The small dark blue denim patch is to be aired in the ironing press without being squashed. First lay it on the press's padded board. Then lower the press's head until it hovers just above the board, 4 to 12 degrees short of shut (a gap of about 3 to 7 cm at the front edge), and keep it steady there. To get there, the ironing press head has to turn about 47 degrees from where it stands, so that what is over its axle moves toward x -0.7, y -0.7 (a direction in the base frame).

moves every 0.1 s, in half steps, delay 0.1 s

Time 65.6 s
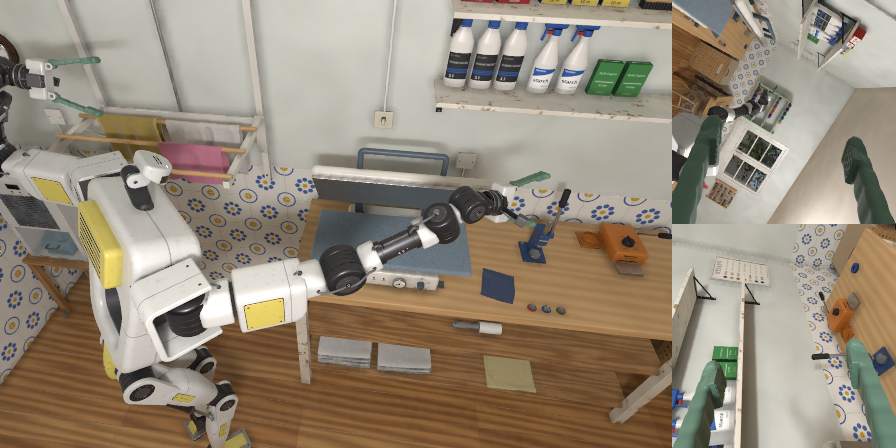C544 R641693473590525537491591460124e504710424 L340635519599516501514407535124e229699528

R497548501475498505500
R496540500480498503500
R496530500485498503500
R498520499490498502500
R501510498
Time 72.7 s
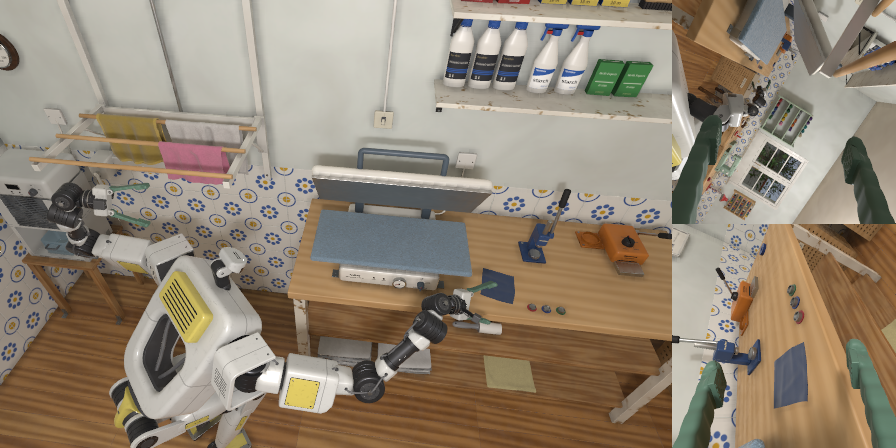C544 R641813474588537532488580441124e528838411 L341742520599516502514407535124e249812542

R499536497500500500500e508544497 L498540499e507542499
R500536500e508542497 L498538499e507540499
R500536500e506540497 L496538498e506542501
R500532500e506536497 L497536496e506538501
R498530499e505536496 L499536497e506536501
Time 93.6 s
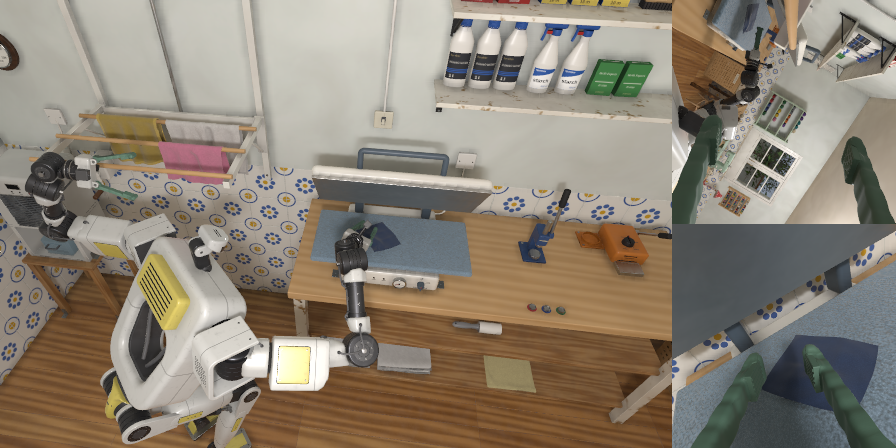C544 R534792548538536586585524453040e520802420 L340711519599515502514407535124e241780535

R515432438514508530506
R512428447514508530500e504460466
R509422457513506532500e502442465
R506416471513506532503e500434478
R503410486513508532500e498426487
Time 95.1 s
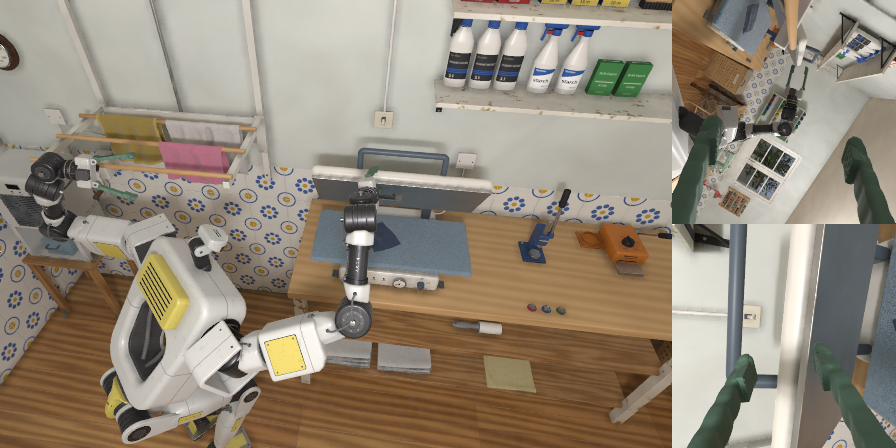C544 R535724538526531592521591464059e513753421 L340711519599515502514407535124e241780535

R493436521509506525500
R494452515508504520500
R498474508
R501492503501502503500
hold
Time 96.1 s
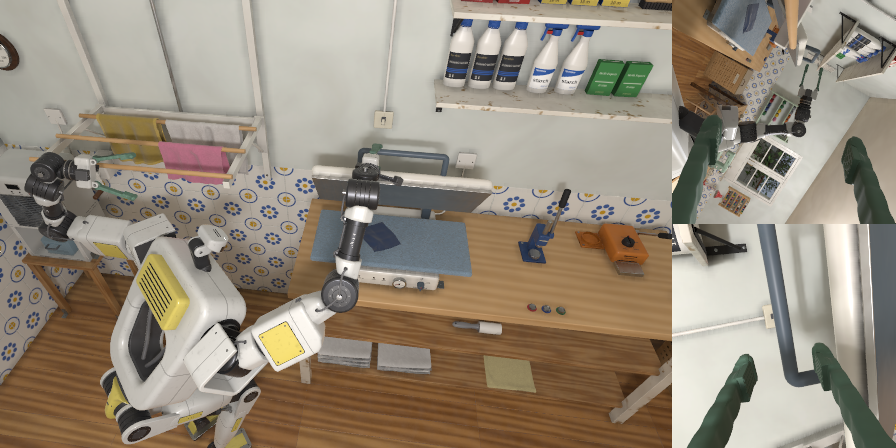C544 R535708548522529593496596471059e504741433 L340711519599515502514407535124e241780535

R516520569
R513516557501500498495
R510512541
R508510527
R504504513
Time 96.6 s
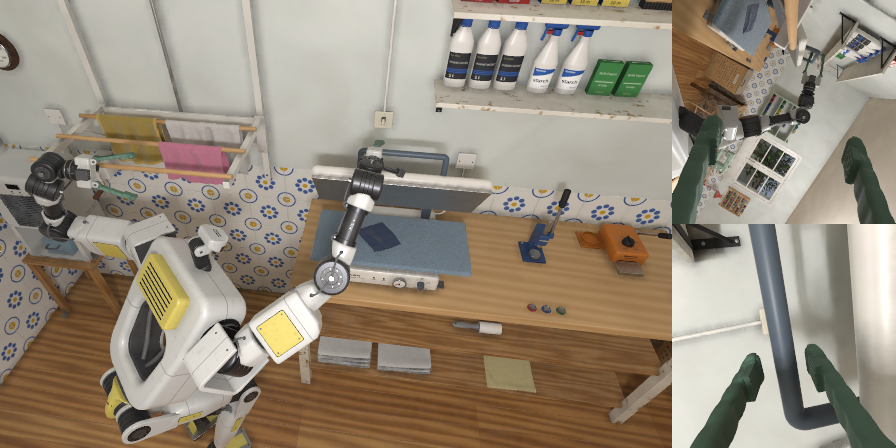C544 R539714565522529593497596471045e498740445 L340711519599515502514407535124e241780535

hold
hold
R501500498500502500460
R501500498500502500460
R500500500500500500460
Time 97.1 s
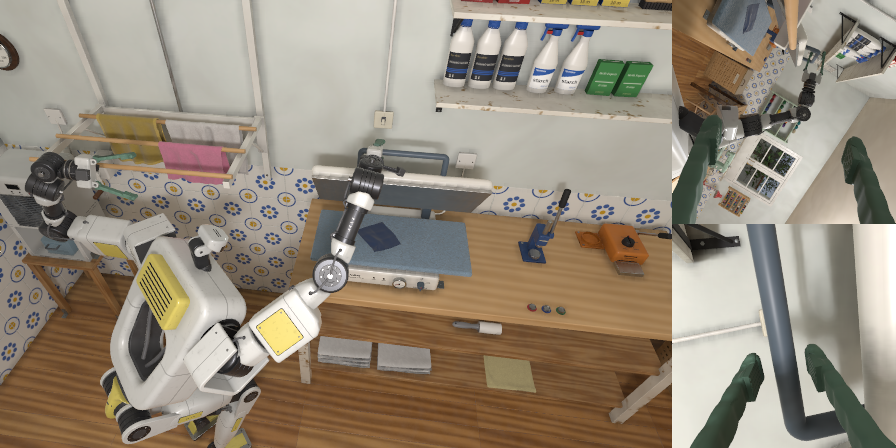C544 R539714567523529593496596471045e497740446 L340711519599515502514407535124e241780535

hold
R500500500500500500466
hold
hold
hold
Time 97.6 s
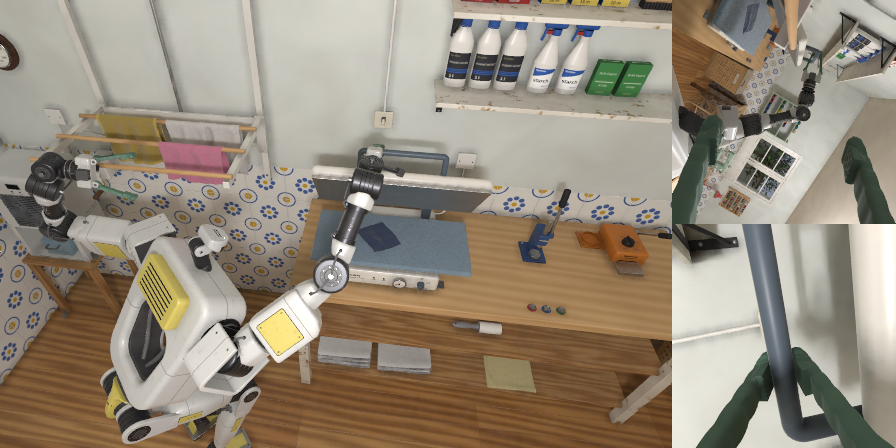C544 R539715567523529593496596471013e497740446 L340711519599515502514407535124e241780535

hold
hold
R499500488
R497510476
R495524454
R492536437496498500500
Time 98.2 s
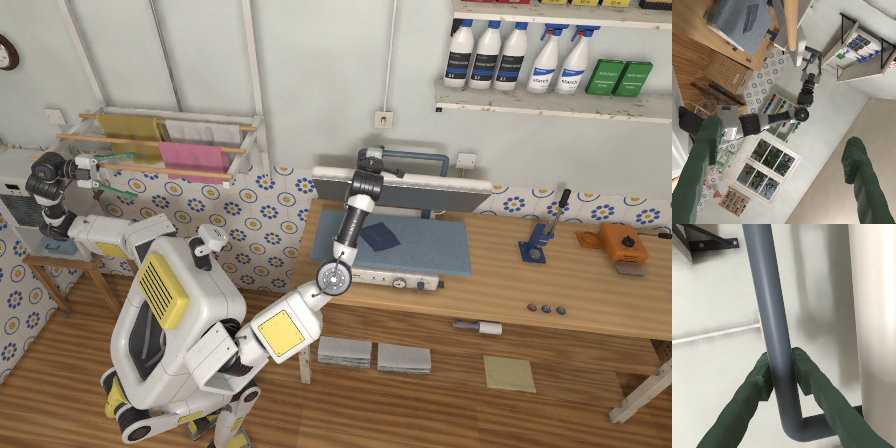C544 R539716566523528593496596472013e501743444 L340711520599515502514407535124e241780535

R491546430493498501500
R491550430
R491556427493500501500
R492560428
R492562433493500501500
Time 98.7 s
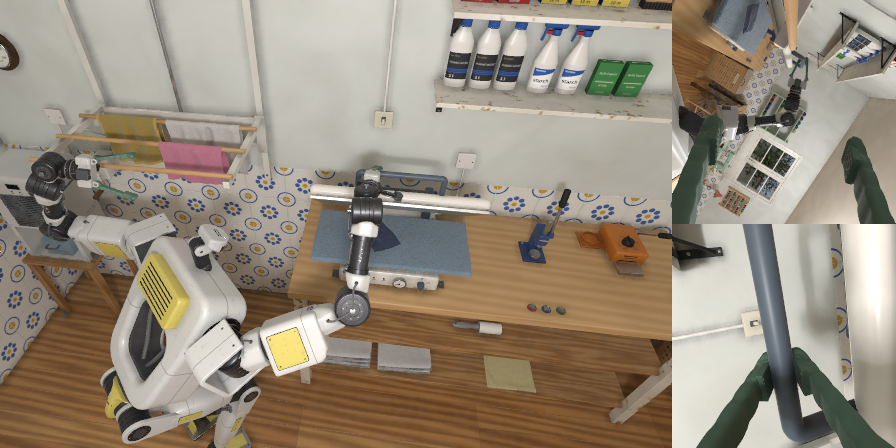C544 R537728550523529593497596471012e513758428 L340711520599515502514407535124e241780535

R491564435e521536439
R492566437493500501500e516528427
R493568440e513530428
R494570443493500501500
R493572444
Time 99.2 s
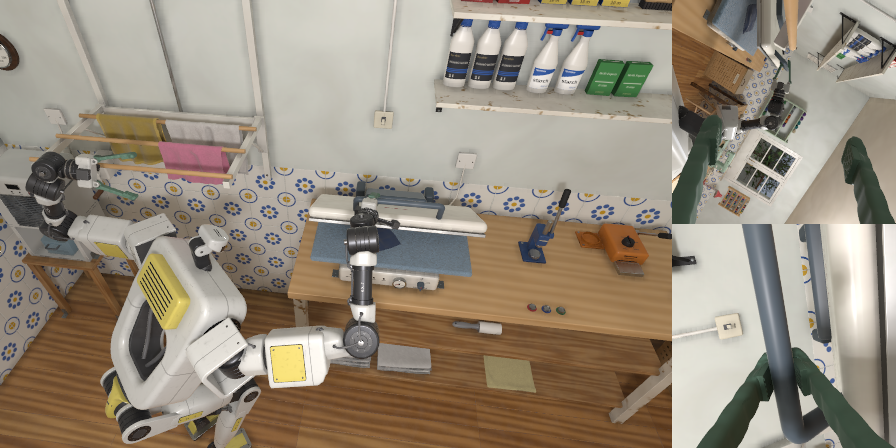C544 R535746535523531592496595469011e519772410 L340711520599515502514407535124e241780535

R494574447493500501500
R495574450
R496568455493500501500
R496560460
R496550464
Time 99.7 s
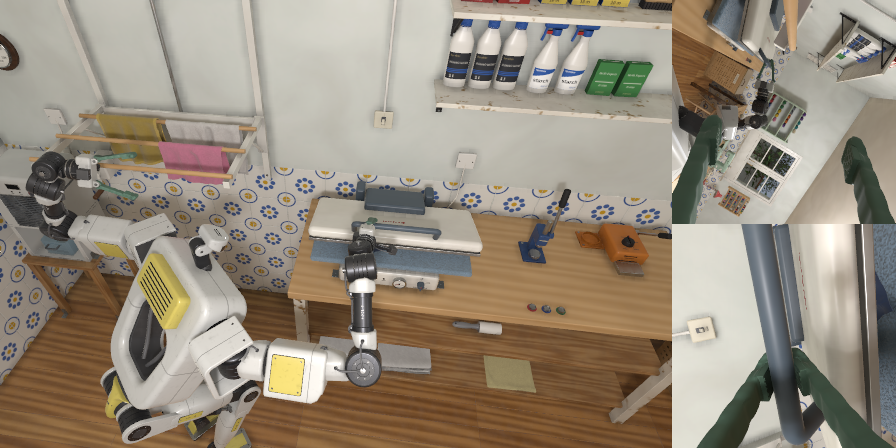C544 R534767526522534592496594466009e521785397 L340711520599515502514407535124e241780535

R496542469495502502500
R497532471
R498524474
R499512477
hold
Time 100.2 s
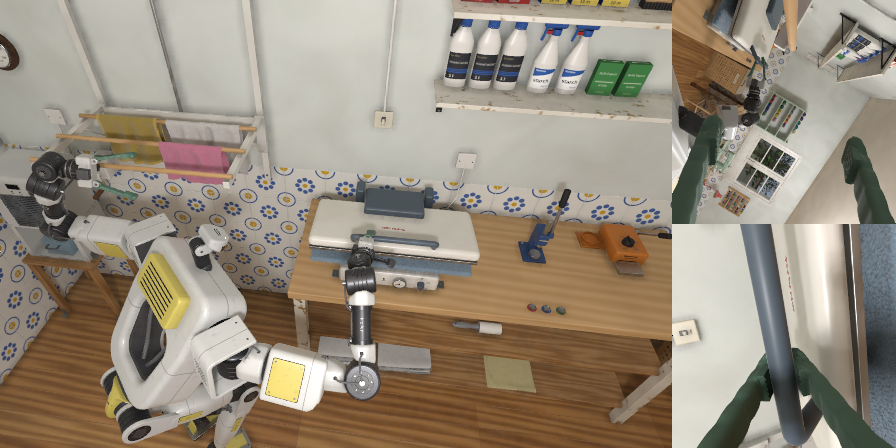C544 R534778523522534591496594466009e520792391 L340711520599515502514407535124e241780535

hold
R498498478496502500540
R498498478496502500540
R498498478496502500540
R499498479496502500540
R499498493497500501532
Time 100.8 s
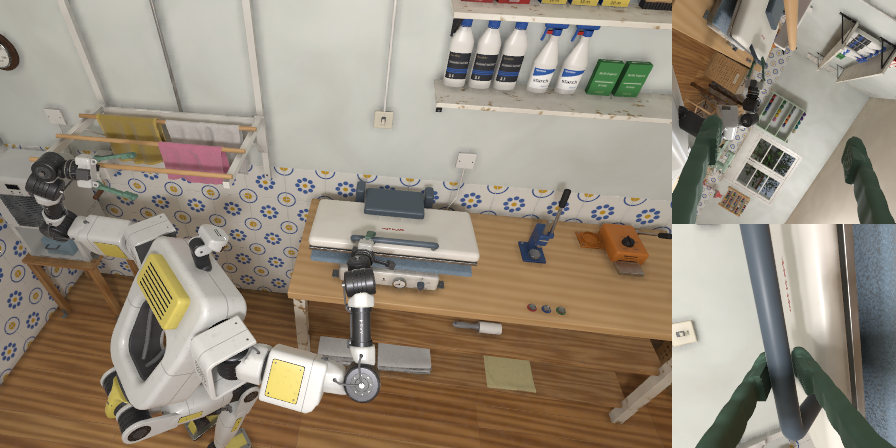C544 R533778520522536591496593464024e520792390 L340711519599515502514407535124e241780535

hold
hold
hold
R500498496
R496492482
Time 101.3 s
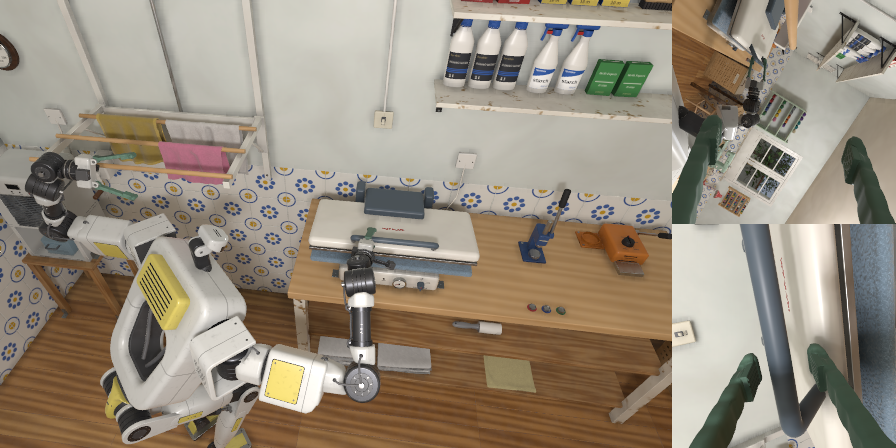C544 R533778520522537590495593463050e520791390 L340711519599515502514407535124e241780535

R492486464500500500506
R488478446
R485474434500500500509
R482470430
R483472433
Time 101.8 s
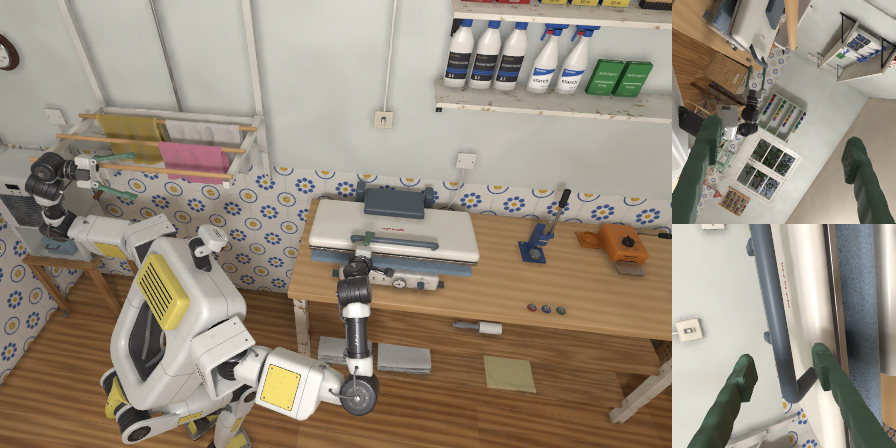C544 R530773507523536590495593464059e518789381 L340711519599515502514407535124e241780535

R487478443
R489482456
R494490477
hold
hold
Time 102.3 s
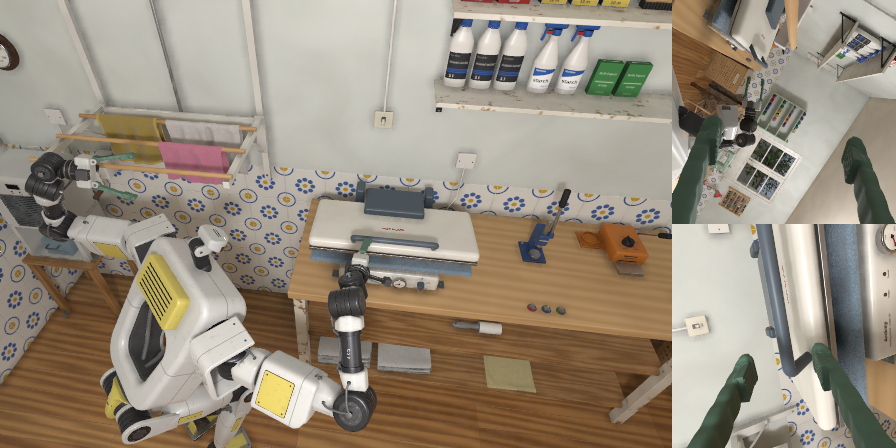C544 R527768495522536590495593464059e514787370 L340711519599515502514407535124e241780535

hold
hold
hold
hold
hold
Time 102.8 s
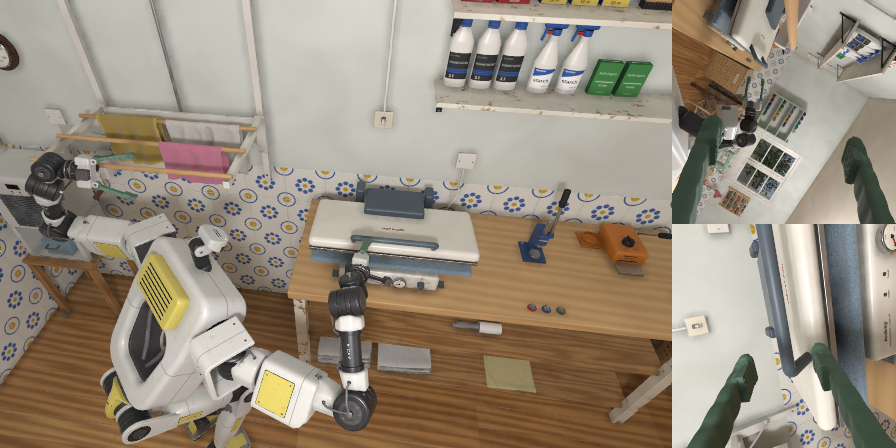C544 R527768495522537590495593464059e514787371 L340711519599515502514407535124e241780535

R500500500
hold
hold
hold
hold
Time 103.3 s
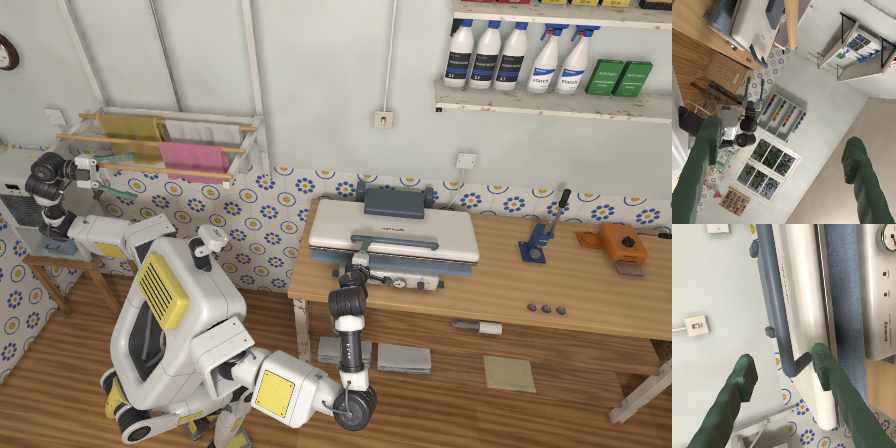C544 R527768495522537590495593464059e514787371 L340711519599515502514407535124e241780535

done
